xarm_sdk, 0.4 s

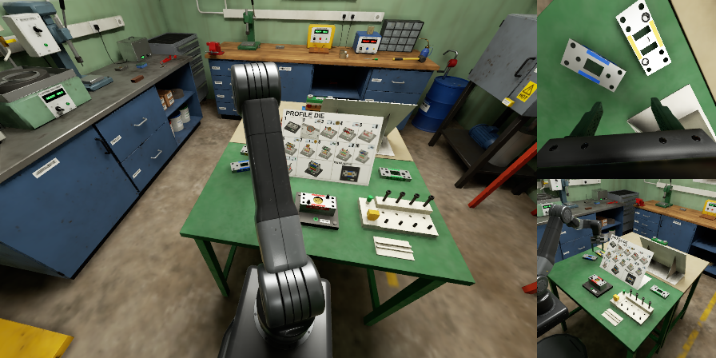R 679 194 975, -1 -1 -100, 87 -49 0, 76. Base. Camera -87 16 1538, 70 13 -70, 18 -98 0
arm.set_servo_cartesian([678.6, 194.4, 975.2, -179.9, 0.8, 60.5])
arm.set_gripper_position(588)
base.move(0.0, 0.0, 0.0)

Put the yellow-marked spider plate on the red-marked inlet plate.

arm.set_servo_cartesian([762.0, 253.7, 958.5, -180.2, 0.4, 81.9])
base.move(0.0, -0.2, 0.0)
